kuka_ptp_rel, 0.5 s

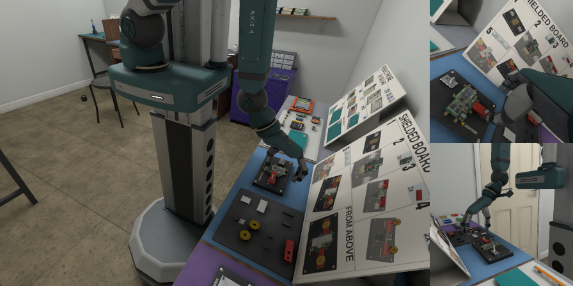R joints -90 44 131 -34 0, 47 450 72, 0 3 -100, 0 100 3, 60, tips 15 9 124, 21 84 125, 4 85 125. Torso joints 768. Base. Camera 538 463 483, -73 -35 -58, -46 89 4

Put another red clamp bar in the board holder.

PTP_REL {A1 -0.08, A2 -0.02, A3 0.05, A4 -0.02, A5 0.06}
GRIP(60.0)
SET_base({forward 48.1, left 0.0, turn_left -0.01})
